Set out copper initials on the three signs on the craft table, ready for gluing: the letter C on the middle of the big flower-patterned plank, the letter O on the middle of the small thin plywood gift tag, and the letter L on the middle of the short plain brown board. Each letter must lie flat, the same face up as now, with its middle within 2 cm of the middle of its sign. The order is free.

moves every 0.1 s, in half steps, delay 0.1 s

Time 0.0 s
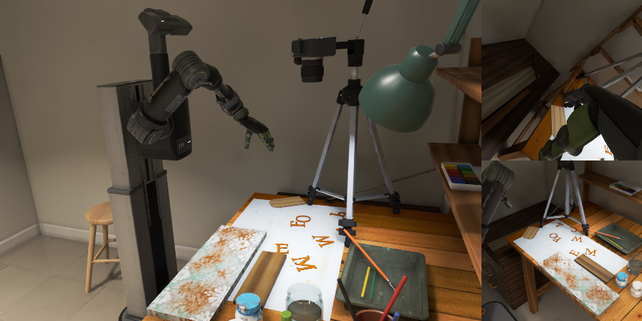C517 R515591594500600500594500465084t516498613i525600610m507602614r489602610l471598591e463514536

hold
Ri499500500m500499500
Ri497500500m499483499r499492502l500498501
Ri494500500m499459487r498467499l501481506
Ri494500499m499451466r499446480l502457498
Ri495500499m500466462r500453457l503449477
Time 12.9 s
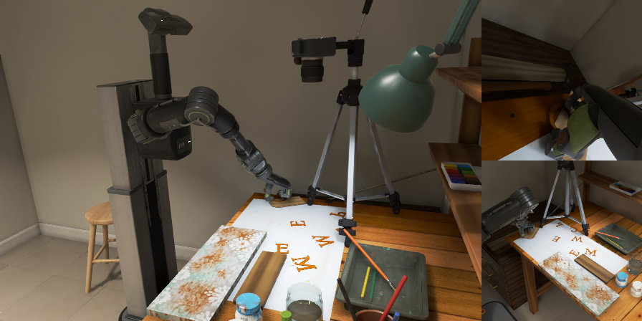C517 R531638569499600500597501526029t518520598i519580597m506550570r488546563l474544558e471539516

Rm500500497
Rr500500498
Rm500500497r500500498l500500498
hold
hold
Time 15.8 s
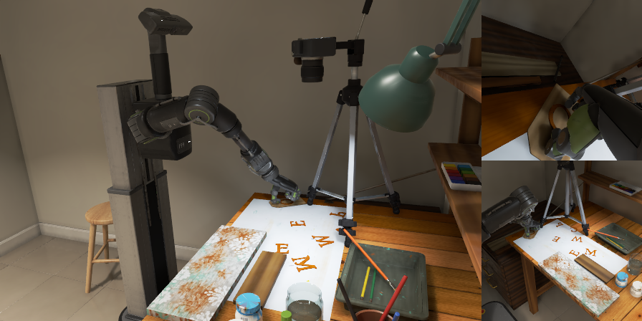C517 R537637561499600500599501516029t518520598i520581597m506550562r488547557l474545552e471538517

R498492502m500500503r500500502l500500502
Rm500500505r500500503l500500503
Ri499500500m500500505r500499503l500499502
Rm500501505r500500502l500498503
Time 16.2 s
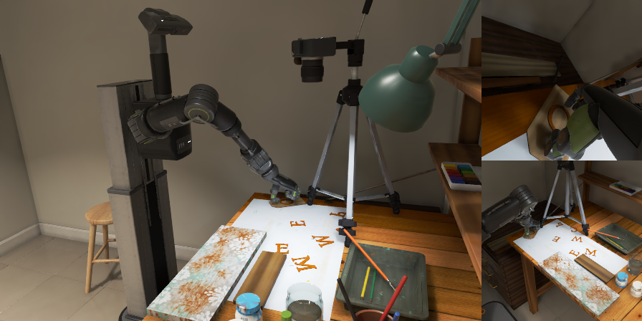C517 R537637562499600500599501516031t518519598i519582597m506550566r488547559l474545554e471537517

Rm500500504r500500502l500499503
Rm500500503r500500504l500500504
R502488498
R503470491
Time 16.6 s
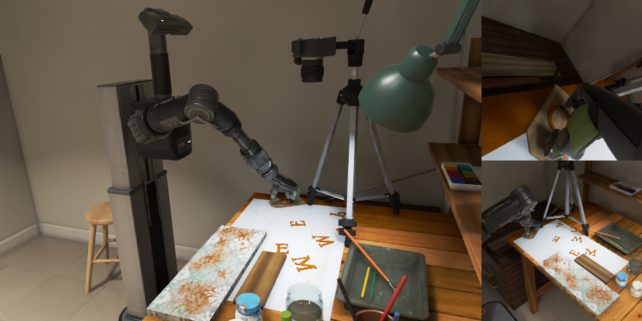C517 R537636561499600500599501516031t518519598i519582597m506550570r488547563l474544558e471536517

R498454476500502498500
R490448455e463460474
R481456436501508494500
R473474425502518488500
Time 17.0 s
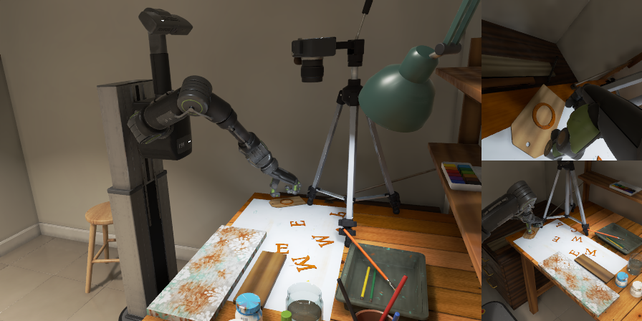C517 R536628555500600500599500515031t518519598i519582597m506550570r488547563l474544558e467531515

R470490418501526482500
R471498412501526480500
R494504416499522484500
R531512430500514490500
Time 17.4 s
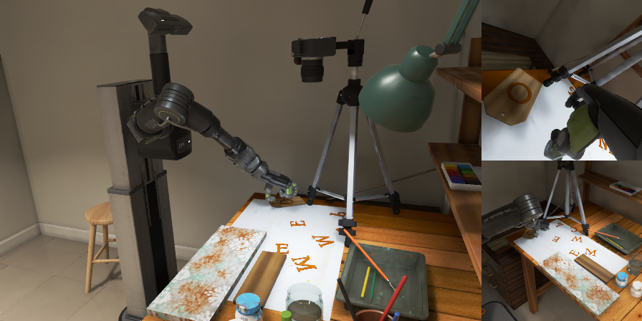C517 R531626538512599500599488499031t518519598i519582597m506550570r488547563l474544558e455534500

R565516451499508496500e521524505
R581516472
R575512487
R560508496
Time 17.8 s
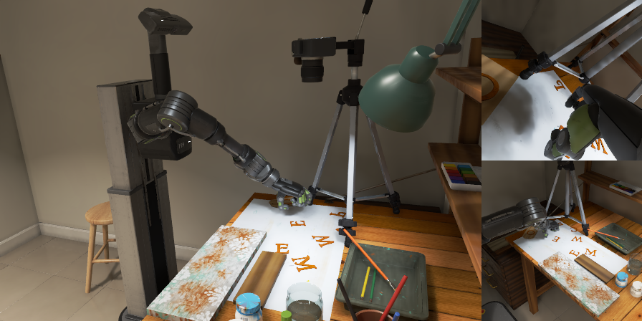C517 R544629529515599499599485494031t518519598i519582597m506550570r488547563l474544558e457539500

R536504500
R516500501
hold
hold
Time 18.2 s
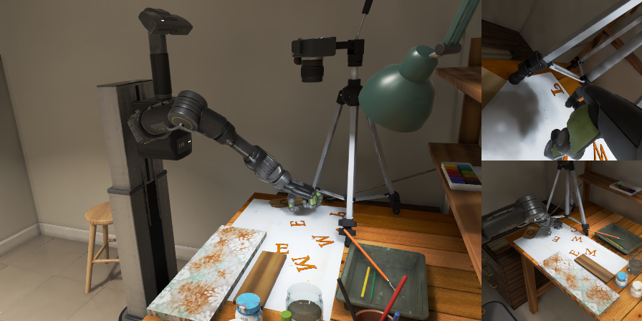C517 R550630528515599499599485494031t518519598i519582597m506550570r488547563l474544558e463540505

hold
Rt503502501i500502501m500500501
Rt521513504i501515504m500500512r500499505l500500501
Rt539532498i504533501m498525536r499506525l500500511
Rt542550485i507541493m498567535r496539542l493519531
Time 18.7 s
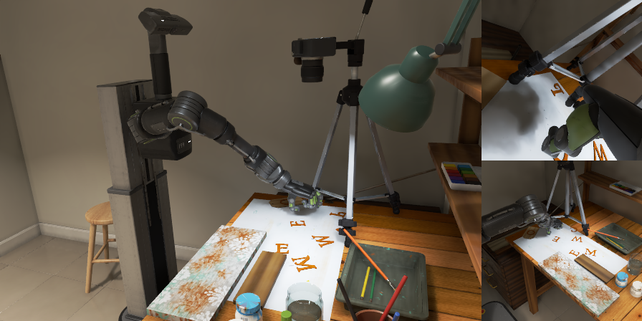C517 R550630528515599499599485494030t529524601i519590600m506549577r488546566l474544559e463540504

Rt523560471i507534487m499584513r494581523l484553528
Rt501550471i507517490m501568491r495577505l483566509
Ri504507493m501533484l487551493
Ri503503496l495526485
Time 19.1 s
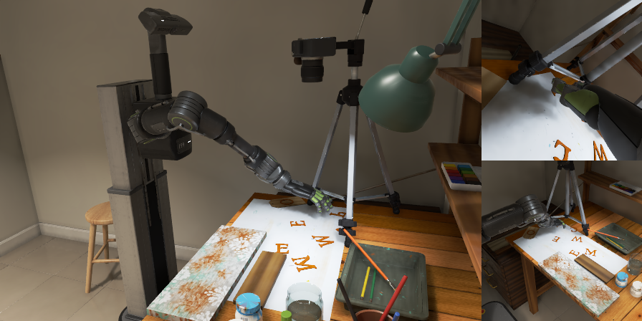C517 R550630528515599499599485494029t564585574i527629590m505631600r482620599l459597589e463540504

Rm500507493r500507493l501508493
Ri499496505
Ri499496505
Ri499496505
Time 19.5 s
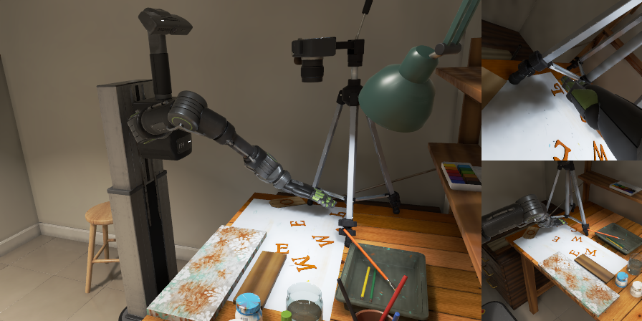C517 R550630528515599499599485494026t556592570i528629590m505640592r482630590l458611578e463540504

Ri499495505
Ri499495505
Ri499494505
Ri499494505
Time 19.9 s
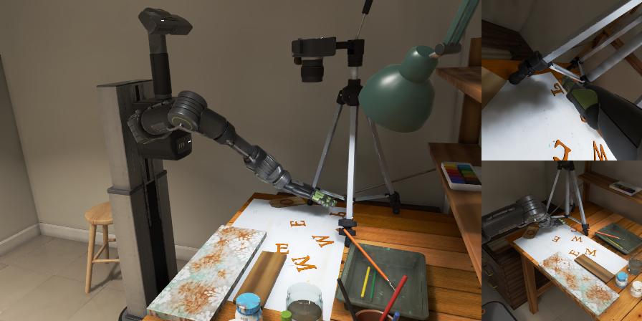C517 R550630528515599499599485494023t556593570i527623596m505641591r482631589l459611578e463540504

Ri499493506
hold
Ri500492505
Ri500493504
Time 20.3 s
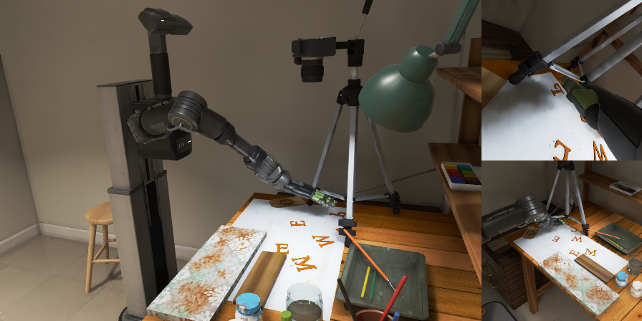C517 R550630528515599499599485494020t556593570i526615602m505641591r482631589l459611578e463540504

hold
hold
R503512508500498488500i500502499
R508526513498498478500
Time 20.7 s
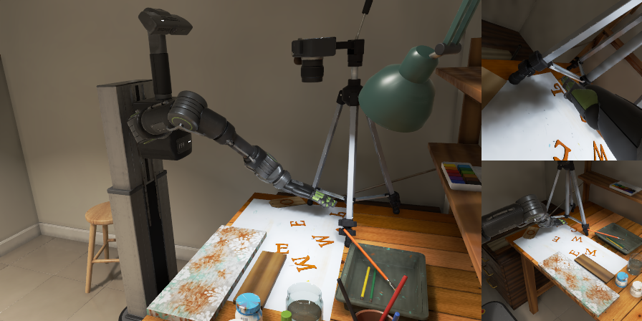C517 R551630528515599499599485494015t556593570i526607607m505641591r482631589l459611578e463540504

R513538514499500468500
R518536513498500466500
R526534510499500472500
R538528508499500480500
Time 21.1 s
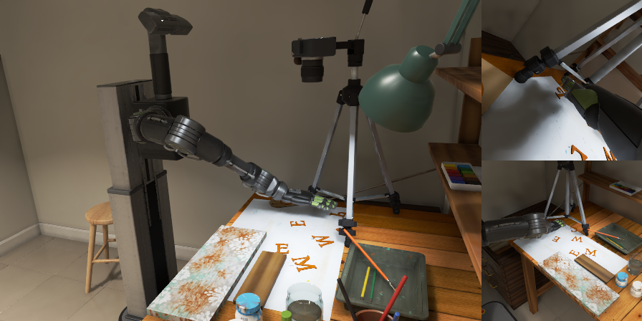C517 R555638531537593498593463495016t556593570i526609606m505641591r482631589l459612578e460559499

R550520506
R553512501
R546504498
R532500499
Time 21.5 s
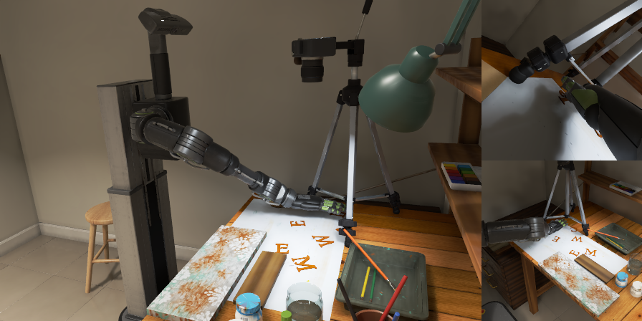C517 R564641531540591498591459495016t556593570i526609606m505641591r482631589l459612578e465564503

R516498501
hold
hold
hold
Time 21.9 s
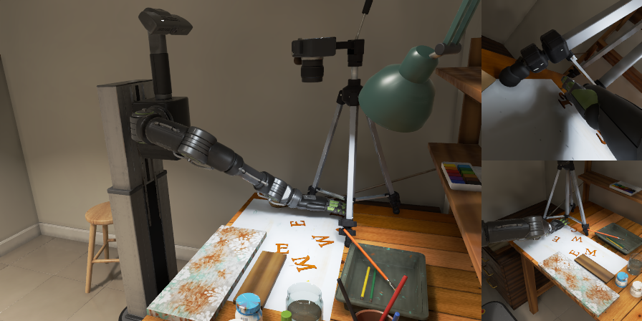C517 R567641531541591498591459495016t556593570i526609606m505641591r482631589l459612578e467565506

hold
hold
R498496502
hold
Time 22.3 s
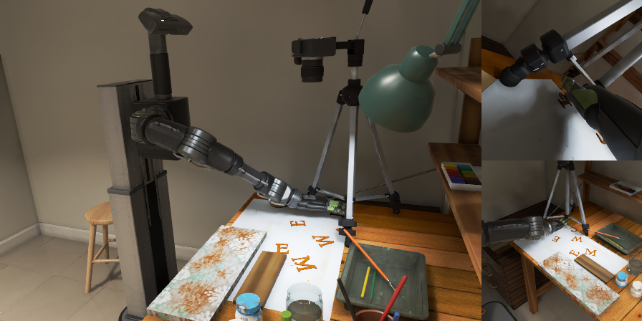C517 R567641531541591498591459495016t556593570i526609606m505641591r482631589l459612578e467565506

hold
hold
hold
R500498502
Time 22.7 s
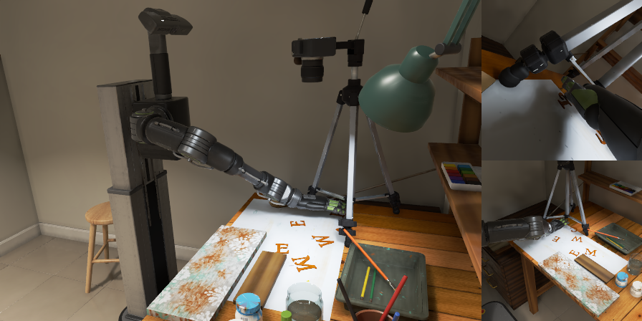C517 R567641531541591498591459495016t556593570i526609606m505641591r482631589l459612578e467565506

R502500502
R500504502
R500508502
R498508500
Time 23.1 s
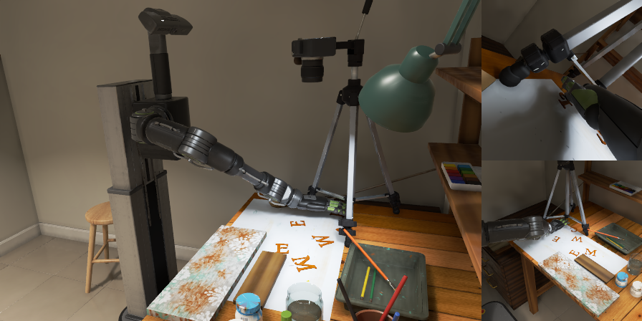C517 R567642531541591498591459495016t556593570i526609606m505641591r482631589l459612578e467565507

R498508502
R498498502
R500496502
hold
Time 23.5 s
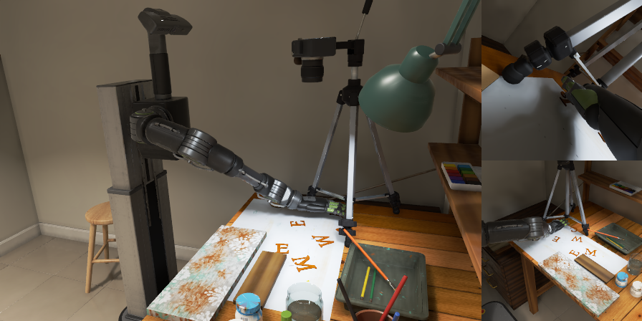C517 R567642531541591498591459495017t556593570i526609606m505641591r482631589l459612578e467566507

hold
hold
hold
hold
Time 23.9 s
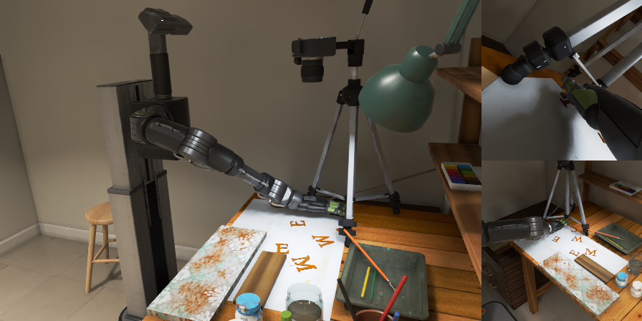C517 R568642531541591498591459495017t556593570i526609606m505641591r482631589l459612578e467566507

hold
hold
R490498502
R482498501
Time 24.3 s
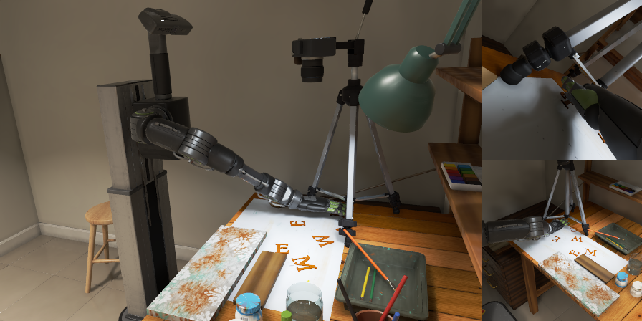C517 R567642531541591498591459495016t556593570i526609606m505641591r482631589l459612578e467566507

R474498502
R468500503
R462500502
R460500503
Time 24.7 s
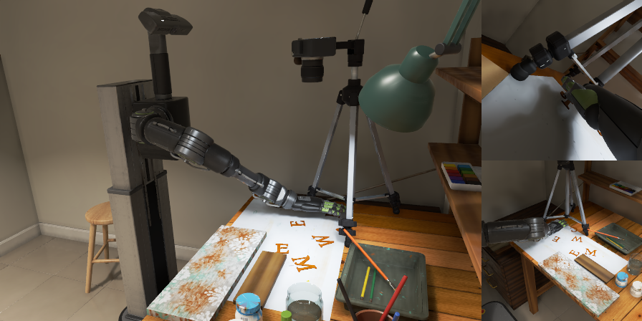C517 R561642531541591498591459495017t556593570i526609606m505641591r482631589l459612578e464565503

R458498503
R458498503
R458498503
R460500503
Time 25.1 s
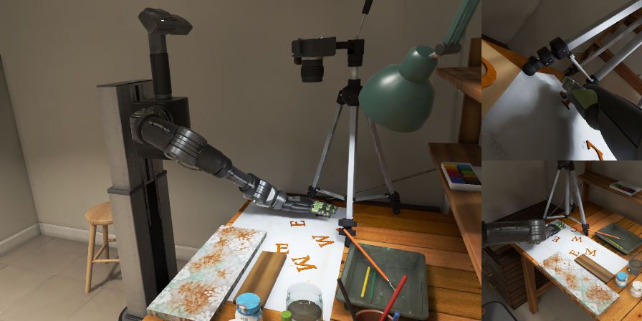C517 R553642531541591498591459495016t556593570i526609606m505641591r482631589l459612578e459563498

R460500503
R462498504
R468498503e479502485
R476498502
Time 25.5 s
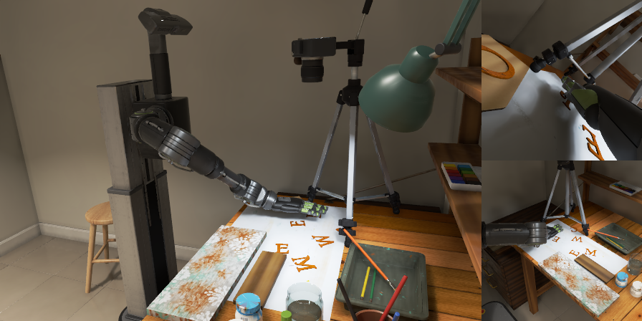C517 R546642531541591498591459495016t556593570i526609606m505641591r482631589l459612578e456563496

R488490502
R498480502
R502482502
hold
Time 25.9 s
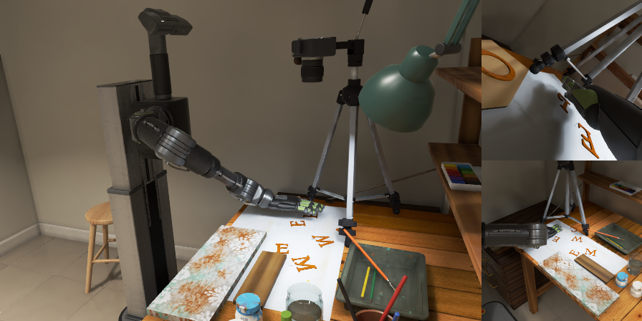C517 R544640531541591498591459495016t556593570i526609606m505641591r482631589l459612578e454562494

hold
hold
hold
hold
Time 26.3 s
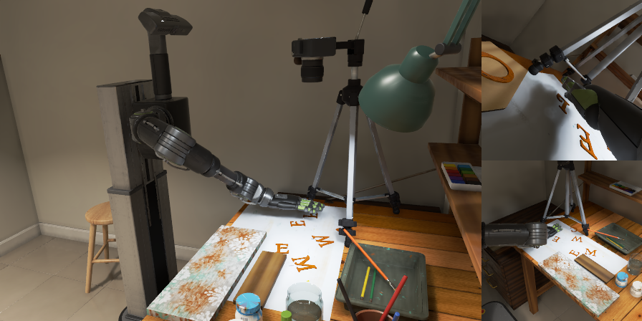C517 R544640531541591498591459495016t556593570i526609606m505641591r482631589l459612578e454561494

R496482503
R494466503500500502500
R498464502502506512500
R505476503502510526500
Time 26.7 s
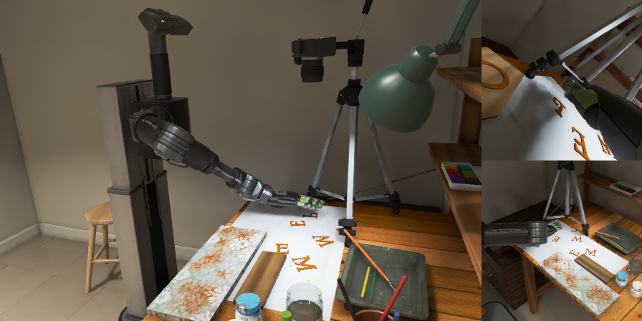C517 R544636531540592498592460495016t556593570i526609606m505641591r482631589l459612578e453559493

R511484504504512534500
R513484504504512534500
R511486502504514534500
R509486503504514534500e534450545
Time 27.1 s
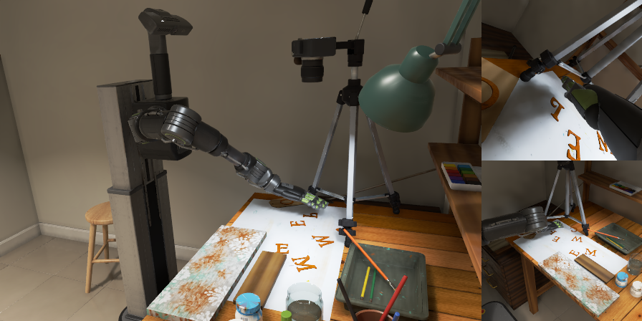C517 R545633532519598498597481486016t556593570i526609606m505641591r482631589l459612578e458548498

R511486504503512530500
R513486504504508524500
R511490502
hold
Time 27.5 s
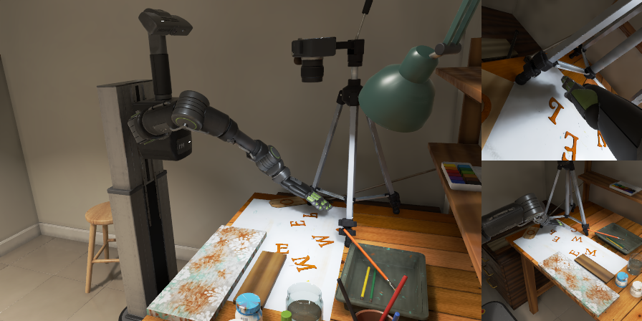C517 R547630532500600500598500479016t556593570i526609606m505641591r482631589l459612578e465539507

hold
R496498503500502500500
hold
hold
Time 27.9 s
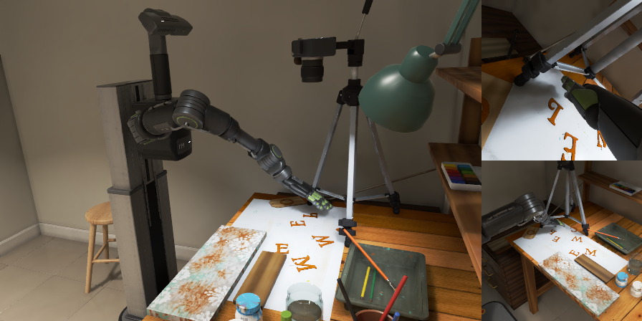C517 R547630532499600500598501478016t556593570i526609606m505641591r482631589l459612578e465539507

Rt502499501m500499501
Rt513484511i497498501m499482513r500493507l500499501
Rt514460527i494495502m499445519r501463518l501486510
Rt495436539i493492503m501418495r504427505l509451511
Rt460423536i494493502m502428467r506425474l514436489
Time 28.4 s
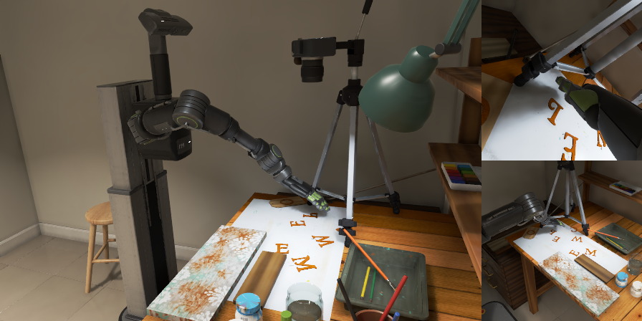C517 R547630532499600500598501478018t566581579i523607607m504622605r482622597l459609581e465539507

Rt448437521i498495501m500459462r505449458l512448472
Ri498499500m499488476l509476468
Rt478481498i498500500m501498493l506496483
Rt491492498m501499497
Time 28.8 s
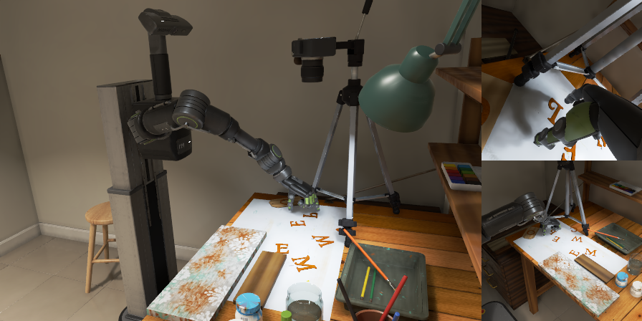C517 R547630532499600500598501478054t525505615i519600609m506551574r488547568l472545565e465539507

R504500501t496501499i498494500l501500498
R517502495t498508499i499489498m500500499r500500499
R529506489t500512495i500490497
R529514489t501513489i501493494
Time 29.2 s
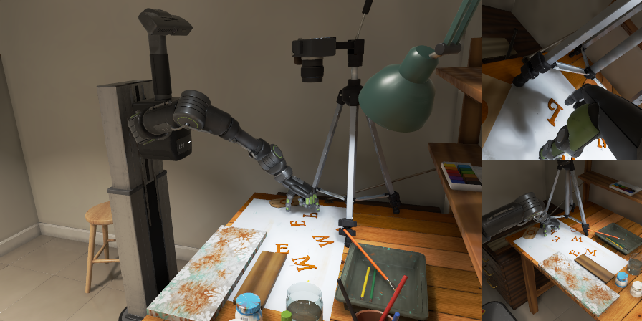C517 R548631531499600500598501478055t516502613i516594609m507550571r488546564l474544559e466540508

R519522493t502511486i501496494
R510516498t501503493i501496494
R502506500500500500500t501503494i501496494
Rt500506500i501493499m500500499r500500499l500500499
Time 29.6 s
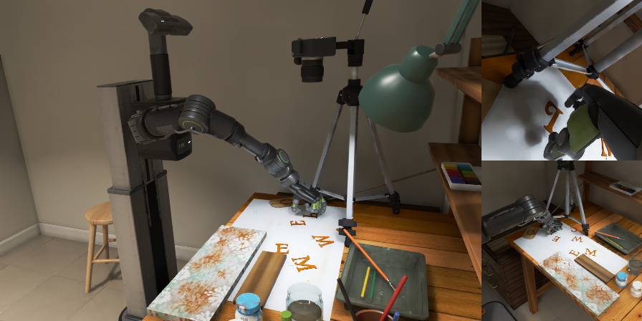C517 R553634530499600500598501478036t518516601i518586602m506550571r488546564l474544558e468544510

Rt500502498i500499498m500500499r500501500
Rt500500499m500499500r500500501
R499504504m500500501r500500501
R499512508i500501499l500500501
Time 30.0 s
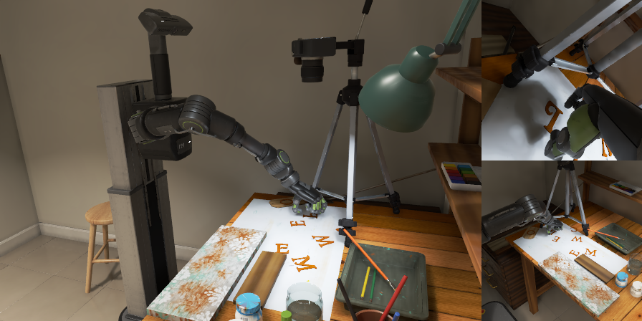C517 R553634529499600500598501478032t518518600i519582599m506550570r488546563l474544558e468544510

R500518510
R499516506
R500510502
R500506500
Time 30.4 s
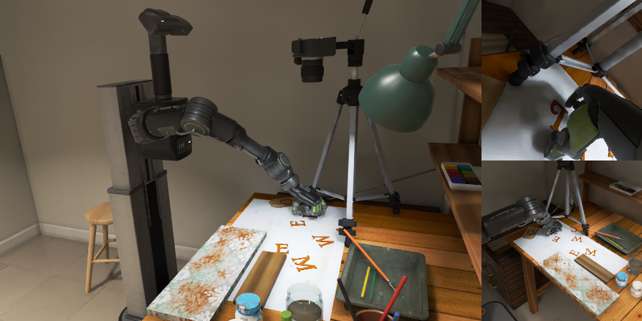C517 R553638531499600500598501478033t518517599i519583598m506550571r488546564l474544558e470546511

hold
hold
hold
Rt501505498i501495499
hold
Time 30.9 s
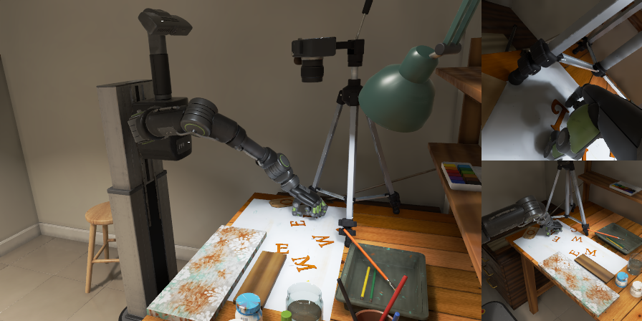C517 R553638531499600500598501478034t518517599i519583598m506550571r488546564l474544558e470546511

R498502502t500505499
Rt500505499i501495500
R498502502t500502500i500498500m500500499r500500499l500500499
Rt500504499i500496500m500499497r500500497l501500498
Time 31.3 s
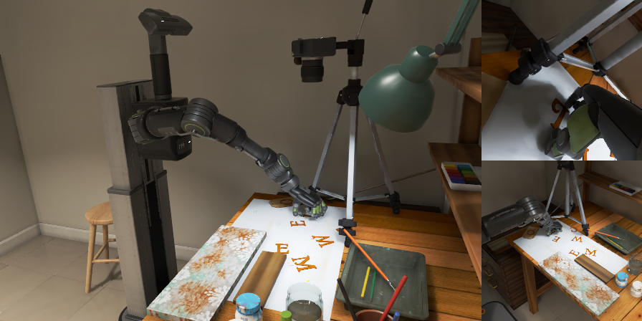C517 R553638531499600500598501478029t518520598i520580598m506550571r488546564l474544558e470546511

Rt500505499
Rl501500498
Rm500500497r500500498l500500498
hold
hold
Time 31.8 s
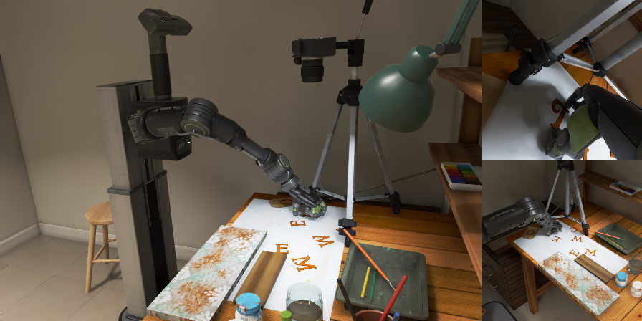C517 R553638531499600500598501478028t518520598i519580598m506549568r488546561l475544556e470546511

Ri501495499m500500497r500500498l500500498
hold
hold
Rm500500498r500500498l500500498
hold
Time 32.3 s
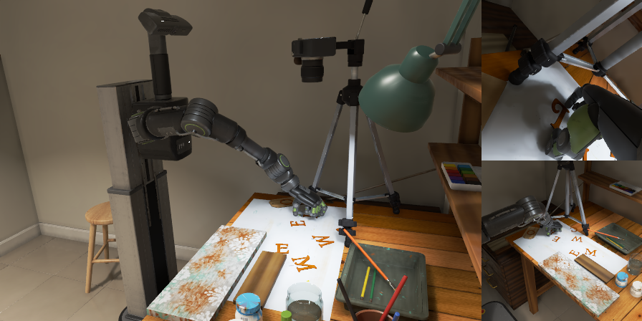C517 R553638531499600500598501478028t518520598i520580597m506550563r488546557l474544552e470546511

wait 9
R500496500
R495484495
R492470487
R480458467
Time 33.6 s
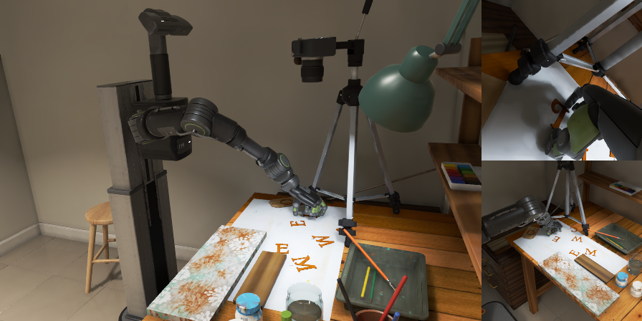C517 R553637530499600500598501478028t518520598i520580598m506550563r488546557l474544552e469545511

R466458445
R457470422500506500500
R451484411500510500500
R448496405500512500500
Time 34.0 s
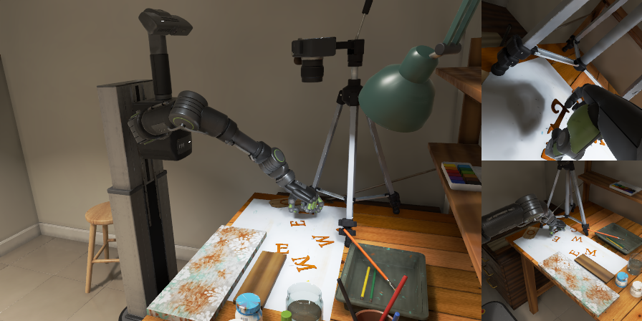C517 R547630520499600500597501477028t518520598i520580598m506550563r488546557l474544552e462539504

R445498402500512500500e440498455
R445500402500510500500e438500460
R447498403498510500500e441502465
R447498403498510502500e444504471
